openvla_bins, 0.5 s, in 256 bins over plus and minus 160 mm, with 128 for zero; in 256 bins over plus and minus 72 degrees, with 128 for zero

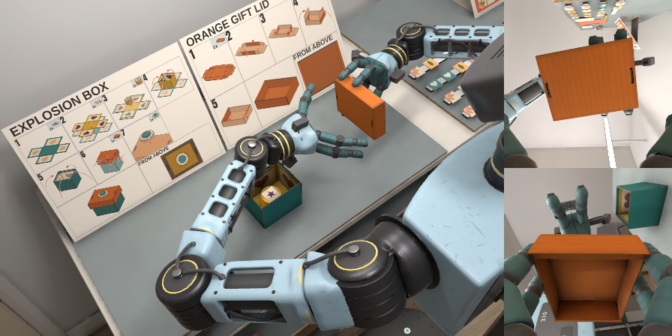R 219 -157 1136, -70 63 -33, 19 61 77, 91, tips 19 -52 131, 19 55 132, -19 53 132, -19 -53 131. L 182 -105 1094, 84 -39 38, -54 -70 47, 112, tips 19 89 117, 19 -89 117, -19 -89 117, -19 89 117. Base. Camera 1870, -8 -60 -80

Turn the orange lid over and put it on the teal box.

124 129 126 129 122 130 174 128 128 128 128 128 128 128 128 128 128 128 128 129 127 128 127 131 124 255 128 128 128 128 128 128 128 128 128 128 128 128 128 128 128
